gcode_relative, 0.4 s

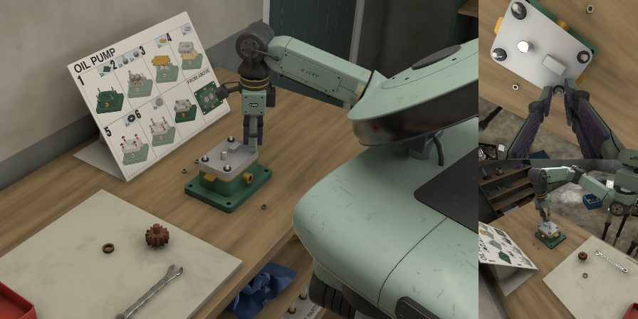R 664 -185 109, 0 0 -100, 72 -69 0, 19. Base. Camera -154 598 848, 61 -55 -57, -67 -75 1

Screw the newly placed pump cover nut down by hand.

G91 G1 X0.0 Y0.0 Z0.0 A0.0 B0.0 C2.5 S0.2
